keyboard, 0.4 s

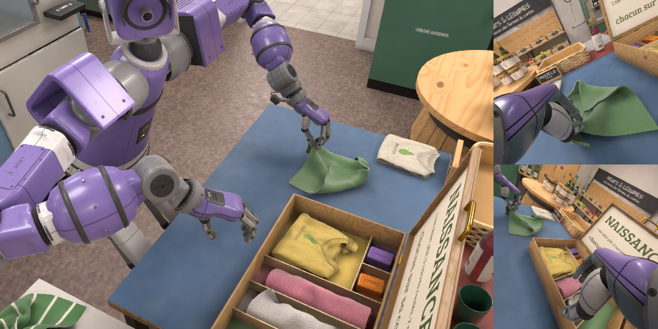R -34 710 592, 11 99 2, 98 -11 15, 52, tips 15 13 124, 21 80 125, 4 81 126, -13 81 122. L 207 834 1036, 4 98 -18, -94 10 33, 0, tips 20 -45 122, 22 -59 126, 6 -56 125, -12 -50 122. Base. Camera 1699, 0 66 75, 100 0 0

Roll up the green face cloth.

L> a8 f19 w37 e2
